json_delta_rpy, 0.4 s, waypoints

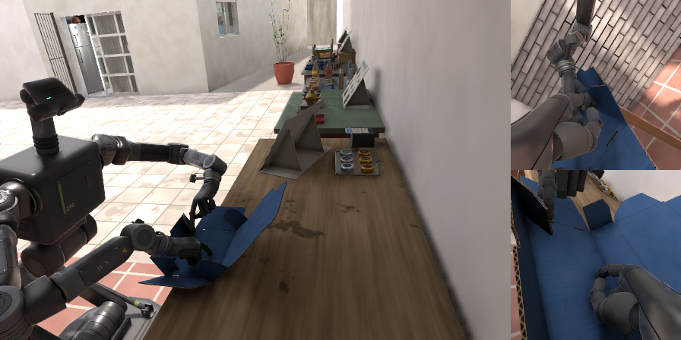R 512 -76 1, 9 10 -99, 71 70 14, 0, tips 32 77 95, 29 110 121, 6 40 64, -10 37 58, -22 37 55. L 487 122 28, 24 -43 -87, 23 90 -38, 0, tips 33 -78 94, 29 -111 121, 5 -40 64, -10 -38 59, -22 -38 54. Base. Camera 910 -784 664, -22 88 -42, 97 21 -8

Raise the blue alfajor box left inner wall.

{"right": {"position": {"x": -4.3, "y": -5.8, "z": -16.7}, "rotation": {"roll": -3.2, "pitch": 2.7, "yaw": -0.3}, "thumb": {"thumb_x": 0.5, "thumb_y": -0.4, "thumb_z": 0.2}, "index": {"index_x": -3.3, "index_y": -31.1, "index_z": 4.8}, "middle": {"middle_x": 0.0, "middle_y": -0.4, "middle_z": 0.6}, "ring": {"ring_x": -0.1, "ring_y": 0.0, "ring_z": -0.1}, "little": {"little_x": 0.2, "little_y": 0.1, "little_z": 0.0}}, "left": {"position": {"x": 4.5, "y": 45.9, "z": 58.6}, "rotation": {"roll": 0.5, "pitch": -0.6, "yaw": 0.6}, "thumb": {"thumb_x": 0.4, "thumb_y": 0.0, "thumb_z": 0.0}, "index": {"index_x": 0.5, "index_y": 1.2, "index_z": 1.1}, "middle": {"middle_x": 0.0, "middle_y": 0.0, "middle_z": -0.1}, "ring": {"ring_x": 0.0, "ring_y": 0.0, "ring_z": -0.1}, "little": {"little_x": 0.4, "little_y": 0.8, "little_z": 0.3}}, "base": {"forward": 0.0, "left": 0.1, "turn_left": 0.0}}
